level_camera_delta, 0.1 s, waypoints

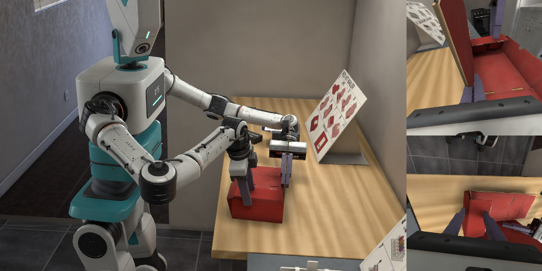R 145 749 1345, 22 94 27, 20 -31 93, 54. L 283 794 1504, -16 49 -86, -98 1 19, 3. Base. Camera 830, 0 38 92, 100 -1 0

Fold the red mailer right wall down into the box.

R502514496492501502493 L497504499501501501497 B500500501
